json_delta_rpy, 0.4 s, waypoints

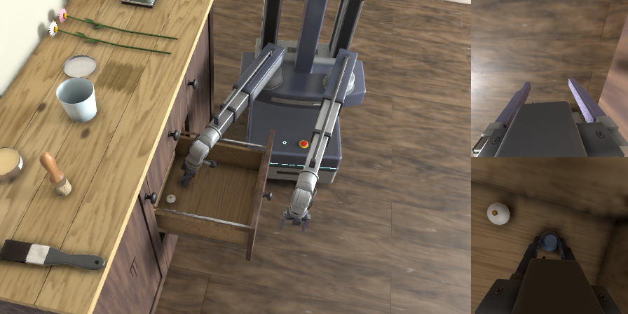R 583 -494 15, 1 -29 -96, -100 -4 0, 39. L 759 -28 5, 0 0 -100, 0 -100 0, 80. Camera 1604 -252 1664, -58 -2 -82, -8 100 3

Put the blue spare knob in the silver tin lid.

{"right": {"position": {"x": 0.3, "y": -0.3, "z": 5.1}, "rotation": {"roll": 0.1, "pitch": 0.0, "yaw": 0.0}, "grip": 0.27}, "left": {"position": {"x": 0.3, "y": -0.3, "z": 5.3}}}
